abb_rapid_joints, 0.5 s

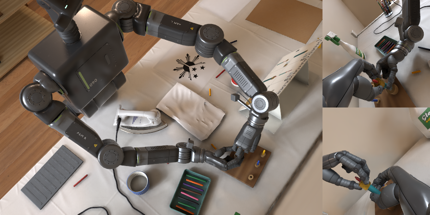R joints 46 -3 -80 44 96 33 47, 604 156 80, 41 91 0, 91 -41 0, 9, tips 15 34 124, 23 57 125, 6 58 124, -10 43 56, -22 42 51. L joints 79 25 -84 43 118 -69 -75, 605 159 126, 0 -1 -100, -9 100 -1, 14, tips 16 -33 124, 25 -61 125, 6 -61 125, -10 -43 56, -22 -42 51. Torso joints 303. Base. Camera 794 -282 1270, -41 29 -86, 75 65 -14
T_ROB_R: MoveAbsJ [46.2,-3.0,-80.2,44.4,95.8,32.9,47.3], vmax, fine, tool0;
T_ROB_R: g_MoveTo 8.8;
T_ROB_R: Set_thumb [15.3,33.7,123.8];
T_ROB_R: Set_index [22.7,57.5,125.1];
T_ROB_R: Set_middle [6.1,57.6,124.2];
T_ROB_R: Set_ring [-10.2,43.0,55.8];
T_ROB_R: Set_little [-22.0,42.0,50.5];
T_ROB_L: MoveAbsJ [79.4,24.6,-84.5,43.5,118.1,-69.0,-75.4], vmax, fine, tool0;
T_ROB_L: g_MoveTo 13.6;
T_ROB_L: Set_thumb [15.6,-32.6,124.4];
T_ROB_L: Set_index [25.4,-61.3,125.1];
T_ROB_L: Set_middle [6.4,-61.1,124.6];
T_ROB_L: Set_ring [-10.1,-42.7,56.2];
T_ROB_L: Set_little [-21.7,-41.6,51.0];
Set_torso [302.5];
Set_base [0.0,0.0,0.0];

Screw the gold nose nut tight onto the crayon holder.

T_ROB_R: MoveAbsJ [46.2,-2.9,-80.3,44.5,95.6,32.9,47.5], vmax, fine, tool0;
T_ROB_R: g_MoveTo 0.0;
T_ROB_R: Set_thumb [17.5,64.0,109.9];
T_ROB_R: Set_index [20.4,42.1,118.9];
T_ROB_R: Set_middle [5.3,44.2,117.9];
T_ROB_R: Set_ring [-10.6,42.5,55.6];
T_ROB_R: Set_little [-21.4,41.6,50.8];
T_ROB_L: MoveAbsJ [79.6,20.3,-83.0,34.7,119.0,-76.3,-85.5], vmax, fine, tool0;
T_ROB_L: g_MoveTo 0.1;
T_ROB_L: Set_thumb [14.0,-56.5,115.5];
T_ROB_L: Set_index [21.5,-45.6,119.1];
T_ROB_L: Set_middle [6.3,-52.6,120.6];
T_ROB_L: Set_ring [-10.2,-42.9,56.0];
T_ROB_L: Set_little [-21.3,-41.6,50.9];
Set_base [0.2,-0.2,0.0];
